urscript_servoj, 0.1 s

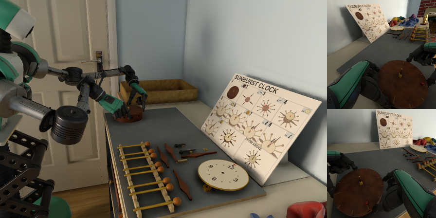R joints 78 28 -78 118 24 -100 129, 526 0 45, 33 36 -87, 74 -67 0, 49, tips 11 2 125, 14 87 126, 6 44 68, -10 40 61, -21 40 55. L joints 74 35 -52 73 95 -70 -7, 609 90 45, -33 -36 -87, -74 67 1, 59, tips 9 6 124, 14 -92 126, 6 -44 68, -10 -40 61, -21 -40 55. Torso joints 163. Base. Camera 397 -1029 457, 29 89 -34, 95 -30 3
servoj([1.3639, 0.4880, -1.3601, 2.0585, 0.4103, -1.7520, 2.2592]) # right
rq_move(126) # right
set_thumb([0.011, 0.002, 0.125]) # right
set_index([0.014, 0.087, 0.126]) # right
set_middle([0.006, 0.044, 0.068]) # right
set_ring([-0.010, 0.040, 0.061]) # right
set_little([-0.021, 0.040, 0.055]) # right
servoj([1.2886, 0.6074, -0.9096, 1.2820, 1.6575, -1.2176, -0.1234]) # left
rq_move(98) # left
set_thumb([0.009, 0.006, 0.124]) # left
set_index([0.014, -0.092, 0.126]) # left
set_middle([0.006, -0.044, 0.068]) # left
set_ring([-0.010, -0.040, 0.061]) # left
set_little([-0.021, -0.040, 0.055]) # left
set_torso([0.163])
set_base([0.000, 0.000, 0.0000])

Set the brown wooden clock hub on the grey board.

servoj([1.3631, 0.5638, -1.3465, 2.0769, 0.4357, -1.6306, 2.1666]) # right
rq_move(168) # right
set_thumb([0.019, 0.017, 0.126]) # right
set_index([0.016, 0.075, 0.126]) # right
set_middle([0.006, 0.044, 0.065]) # right
set_ring([-0.010, 0.040, 0.058]) # right
set_little([-0.021, 0.040, 0.053]) # right
servoj([1.2525, 0.6593, -0.9160, 1.4028, 1.5980, -1.1392, 0.0305]) # left
rq_move(138) # left
set_thumb([0.019, -0.010, 0.127]) # left
set_index([0.016, -0.078, 0.127]) # left
set_middle([0.006, -0.044, 0.065]) # left
set_ring([-0.010, -0.041, 0.058]) # left
set_little([-0.021, -0.040, 0.053]) # left
set_base([0.000, 0.000, -0.0004])
